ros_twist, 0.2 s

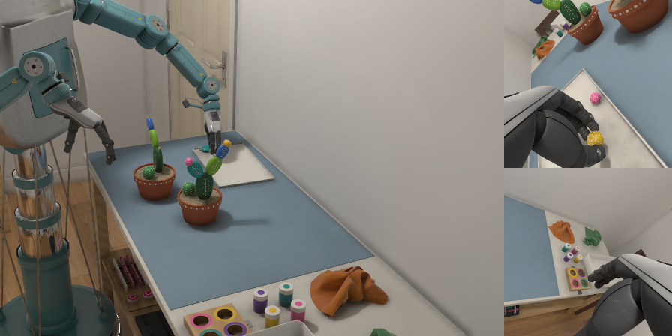R 464 -326 360, 0 0 -100, 100 0 0, 96, tips 15 -12 123, 21 106 124, 4 106 125. L 430 449 42, 0 1 -100, -67 75 1, 17, tips 16 -31 124, 24 -63 125, 6 -63 125. Base. Camera 1263 -1413 976, -31 84 -44, 93 36 3

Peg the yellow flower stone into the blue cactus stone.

right_twist: {linear: {x: 0.000, y: 0.000, z: 0.000}, angular: {x: 0.00, y: 0.00, z: 0.00}}
right_gripper: {position: 0.096}
right_thumb: {thumb_x: 0.000, thumb_y: 0.000, thumb_z: 0.000}
right_index: {index_x: 0.000, index_y: 0.000, index_z: 0.000}
right_middle: {middle_x: 0.000, middle_y: 0.000, middle_z: 0.000}
left_twist: {linear: {x: -0.012, y: -0.022, z: 0.159}, angular: {x: 0.12, y: 0.00, z: -0.40}}
left_gripper: {position: 0.002}
left_thumb: {thumb_x: 0.000, thumb_y: 0.000, thumb_z: 0.000}
left_index: {index_x: 0.000, index_y: 0.000, index_z: 0.000}
left_middle: {middle_x: 0.000, middle_y: 0.000, middle_z: 0.000}
cmd_vel: {linear: {x: 0.000, y: 0.000}, angular: {z: 0.00}}
